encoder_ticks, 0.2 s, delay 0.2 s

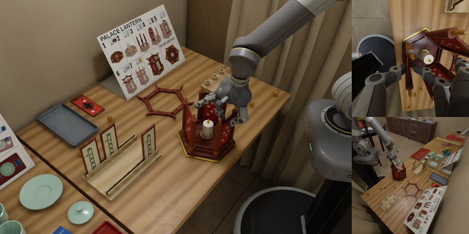R joints -14 6 -18 138 -11 37 22, 423 -34 175, 7 -5 -100, 82 -57 9, 16, tips 0 -21 175, 30 111 167, 0 18 178, -30 115 166. Torso joints 756. Base. Camera 488 806 969, 10 -71 -69, -99 -15 2
1888,2115,1842,3617,1928,2472,2298,16,0,-21,175,30,111,167,0,18,178,-30,115,166,756,0,0,2048

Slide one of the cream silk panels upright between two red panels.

1885,2088,1841,3607,1903,2514,2298,20,0,-22,176,30,124,157,0,20,178,-30,125,156,756,0,0,2048
